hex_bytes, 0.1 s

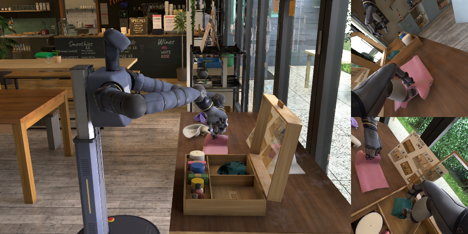R 176 538 1494, 1 100 0, 89 -1 45, 27, tips 15 26 124, 23 68 125, 6 67 125, -10 40 66, -22 40 59. L 208 679 1808, -2 99 -15, 14 15 98, 6, tips 15 -31 126, 24 -53 126, 7 -52 126, -10 -43 56, -22 -42 51. Base. Camera 743, 0 30 95, 100 2 0

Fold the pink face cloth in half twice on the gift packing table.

800800800800800800B928008008008008008008008008008008008008008008007F279B7D67B18017FFFFF800800800800800800800800800800800800800800800800800800
